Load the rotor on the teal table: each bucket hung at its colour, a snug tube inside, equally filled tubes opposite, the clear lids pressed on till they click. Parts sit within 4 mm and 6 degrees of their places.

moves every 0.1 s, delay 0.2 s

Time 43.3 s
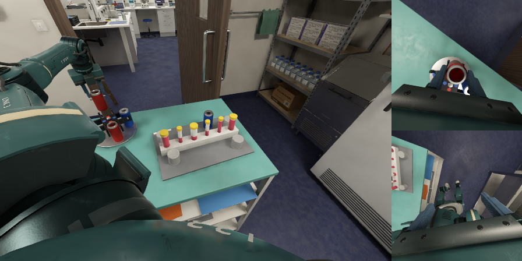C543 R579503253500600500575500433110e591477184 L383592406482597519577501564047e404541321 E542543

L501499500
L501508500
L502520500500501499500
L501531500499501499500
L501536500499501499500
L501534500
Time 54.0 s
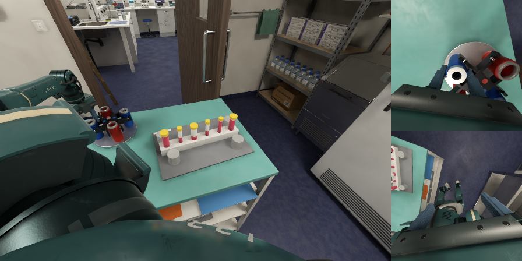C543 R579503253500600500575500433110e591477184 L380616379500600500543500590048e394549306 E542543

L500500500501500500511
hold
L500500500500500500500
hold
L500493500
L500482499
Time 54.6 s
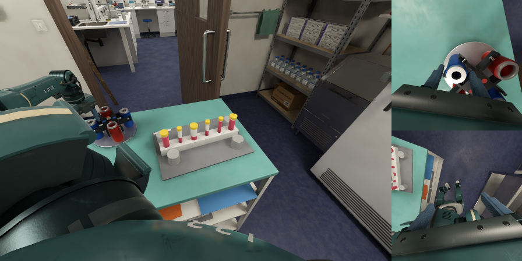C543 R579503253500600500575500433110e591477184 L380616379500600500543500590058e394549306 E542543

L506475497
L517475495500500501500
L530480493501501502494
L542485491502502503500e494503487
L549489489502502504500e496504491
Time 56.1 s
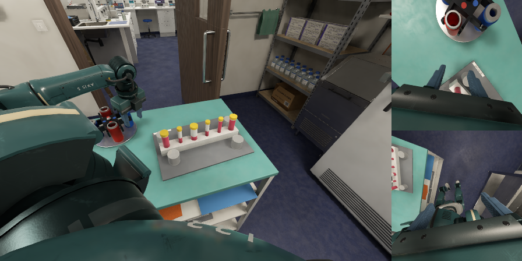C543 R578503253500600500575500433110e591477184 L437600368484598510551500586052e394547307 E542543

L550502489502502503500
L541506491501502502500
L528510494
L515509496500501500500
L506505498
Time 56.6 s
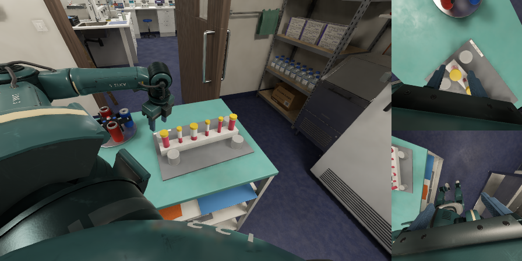C543 R579503253500600500575500433110e591477184 L464601362478597514555500584052e406541324 E542543

hold
hold
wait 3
L499499501
hold
hold
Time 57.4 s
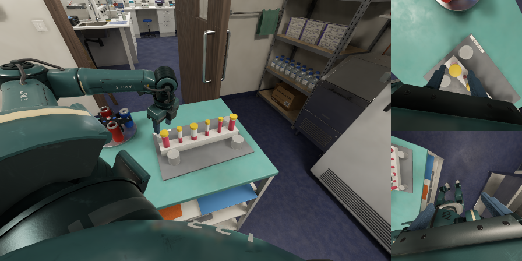C543 R579503253500600500575500433110e591477184 L466603361479597514555500584052e409540326 E542543

hold
L500512499
L500523498
L500526498499500501500
L500522500
L500513500
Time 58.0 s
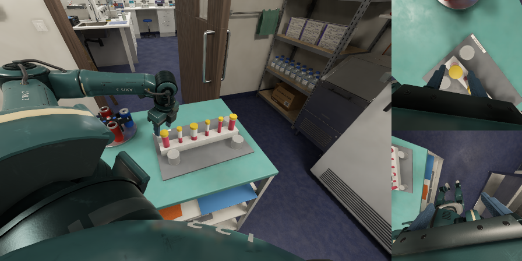C543 R579503253500600500575500433110e591477184 L466607361478597514555500584052e409541327 E542543

L500505500
hold
L500500500500500500470
hold
hold
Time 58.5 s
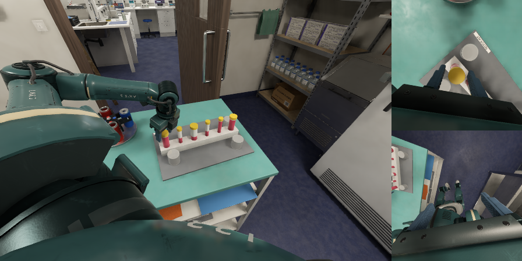C543 R579503253500600500575500433110e591477184 L466614361478596514555501584052e410541328 E542543

hold
hold
hold
L500498500
L500486500
L499472500
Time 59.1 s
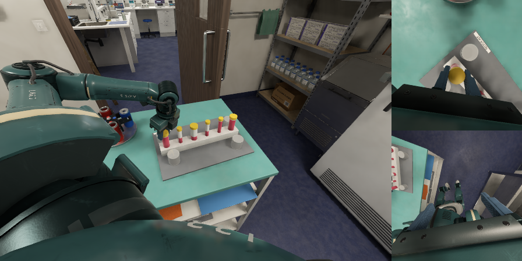C543 R579503253500600500575500433110e591477184 L466614361478596514555501584033e410541328 E542543

L497464501
L493463504500501500500
L484466509
L474471515
L464477521500501500500e484507482
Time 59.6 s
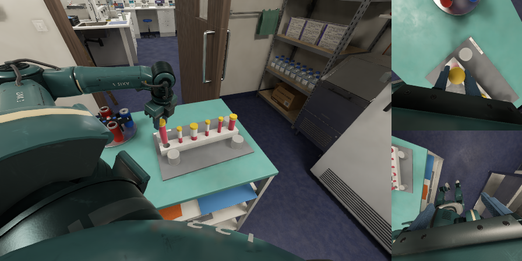C543 R579503253500600500575500433110e591477184 L464598362478597514556500583033e407541325 E542543

L456482525e485510480
L452487527501502501500
L451490527501502501500
L451493527501502501500
L451493528501502500500
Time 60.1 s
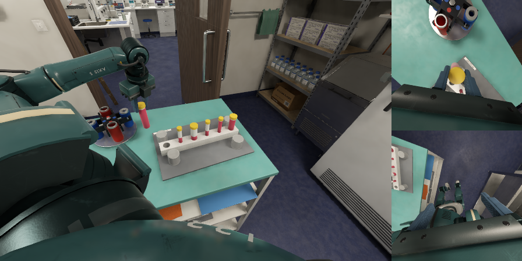C543 R578503253500600500575500433110e591477184 L445588372479597514557500582033e400544316 E542543

L451493528500503500500e497504495
L451493528e499503498
L452493528501502501500e502500503
L451493529501503501500
L451494529
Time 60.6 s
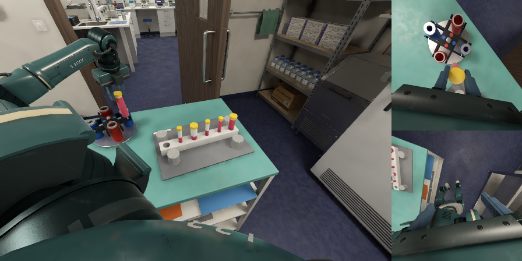C543 R579503253500600500575500433110e591477184 L416584388480597515561500579033e397545312 E542543

L451495529501502501500
L454498528501502501500
L457502526501502501500
L468506520
L480509513
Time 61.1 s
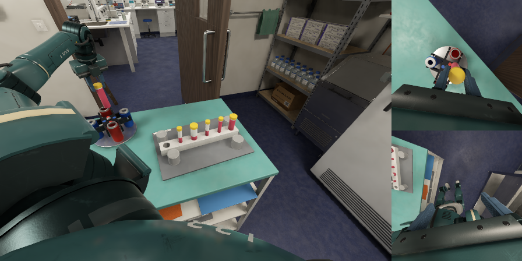C543 R579503253500600500575500433110e591477184 L391582402481597516564500577033e401542318 E542543

L491507507
hold
hold
hold
hold
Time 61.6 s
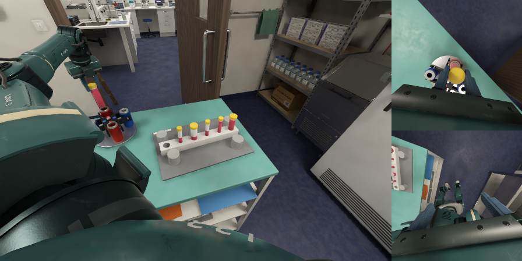C543 R579503253500600500575500433110e591477184 L383585406480597517565500576033e406540323 E542543

hold
L501500500
L501501500
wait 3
L501509500
L501520500
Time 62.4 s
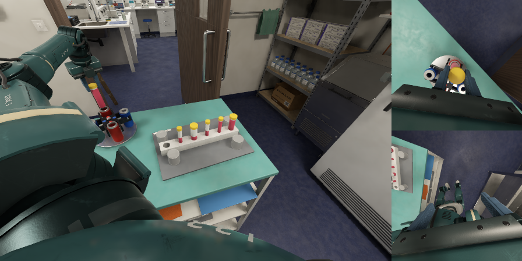C543 R579503253500600500575500433110e591477184 L383585406480597517564500576033e406540323 E542543

L500529500
L500533500
L500534499
L501532499
L501525500
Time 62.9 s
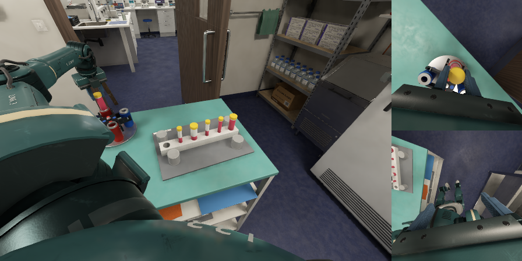C543 R579503253500600500575500433110e591477184 L383598406480597517564500577033e405541323 E542543

L500517500
L500508500
L500502500
hold
hold
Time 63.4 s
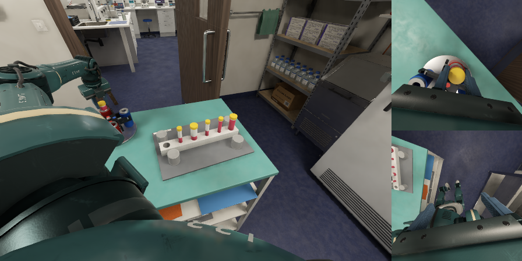C543 R579503253500600500575500433110e591477184 L383608406480597517564500576033e406542324 E542543

hold
hold
hold
hold
L499500499500500500512
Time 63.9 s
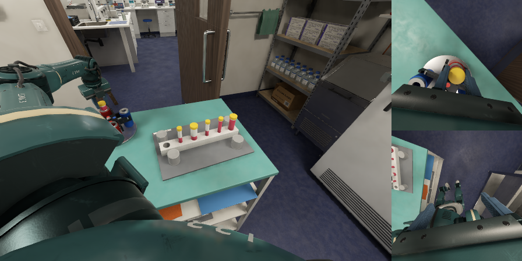C543 R579503253500600500575500433110e591477184 L383608406480597517564500576033e406542324 E542543

hold
hold
hold
L500493500
L500480500
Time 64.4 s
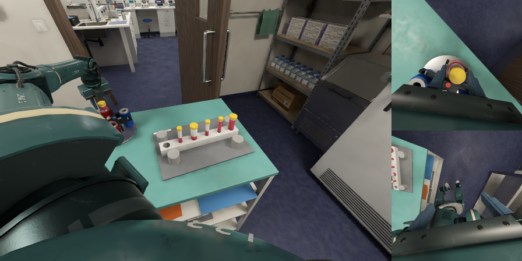C543 R579503253500600500575500433110e591477184 L383608406480597517564500576045e406542324 E542543

L504470499500501500500
L510468496
L519472492499503500495
L528479488499504499500e491505488
L538486484498505498500e491507488
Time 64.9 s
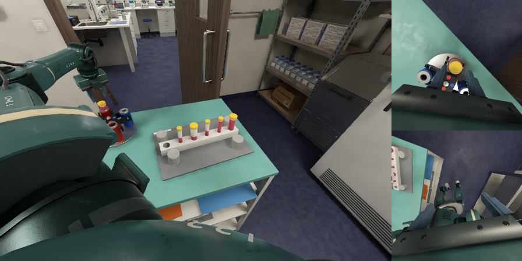C543 R579503253500600500575500433110e591477184 L386596405480597517565500576045e404541321 E542543

L545493481497506498500e493507489
L550498479497508497500
L551503479497508497500
L551505478496509497500
L551505478496509497500
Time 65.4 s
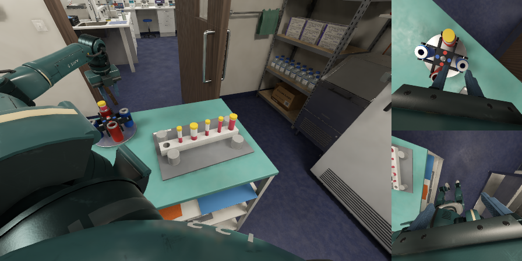C543 R578503253500600500575500433110e591477184 L408591396486598516574500567040e399544315 E542543

L552505478495510496500
L552506478495510496500
L552506478495510497500
L551505478496509497500
L551504479496509497500
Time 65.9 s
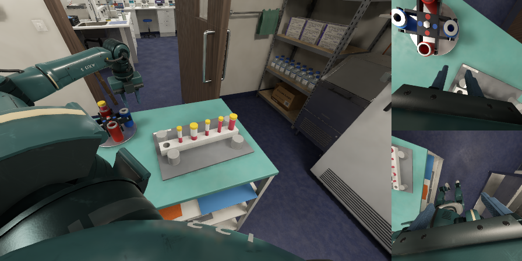C543 R579503253500600500575500433110e591477184 L432593386492599511583500555040e399543315 E542543

L550505478496509498500
L551505478495509498500
L550506478495508498500
L548507479496507498500
L545510480497506498500
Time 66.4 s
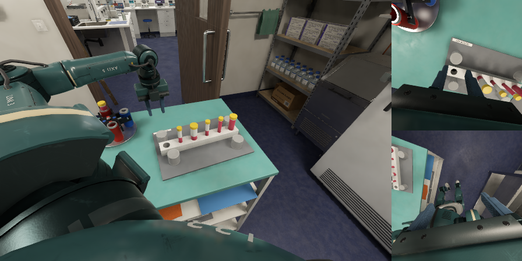C543 R579503253500600500575500433110e591477184 L462595374498600504592501539040e405541322 E542543

Re500500499 L537512484498505499500e519494516
L525514489499504499500
L514510495
hold
hold
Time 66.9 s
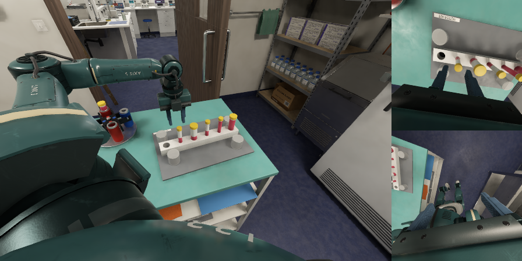C543 R579503253500600500575500433110e591477184 L481601366500600500595500531040e414538331 E542543

hold
hold
L501511501499500500500
L501521501
L501525501499500501500
L501520500
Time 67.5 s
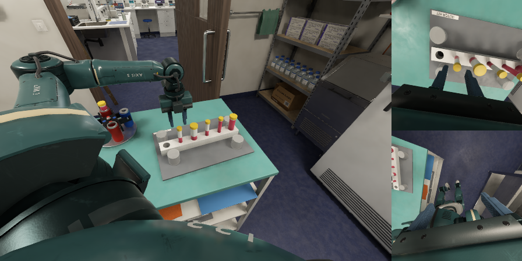C543 R579503253500600500575500433110e591477184 L482604366500600500595500531040e415539332 E542543

L500512500
hold
hold
L500500500500500500470
hold
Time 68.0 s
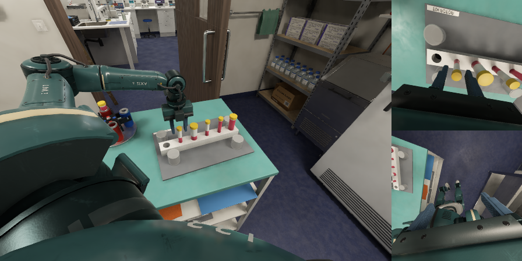C543 R579503253500600500575500433110e591477184 L482612366499600499595501531040e417540333 E542543

hold
hold
hold
hold
L500497500
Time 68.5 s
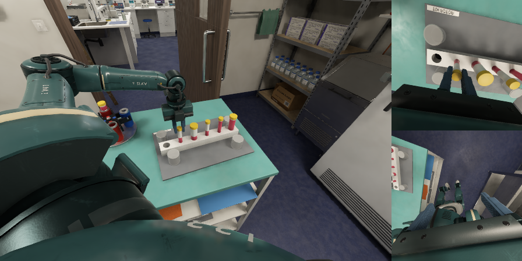C543 R579503253500600500575500433110e591477184 L482612366499600499595501531021e417540333 E542543

L500486500
L500473500
L497463502
L493459504500499500500
L485462508
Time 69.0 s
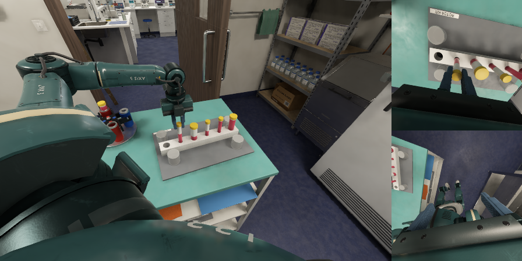C543 R579503253500600500575500433110e591477184 L482606366499600499595501531020e416539333 E542543

L476467512500498500500
L467474517500497500500
L459479521500496500500
L454486524500496501500
L452491526500495501500
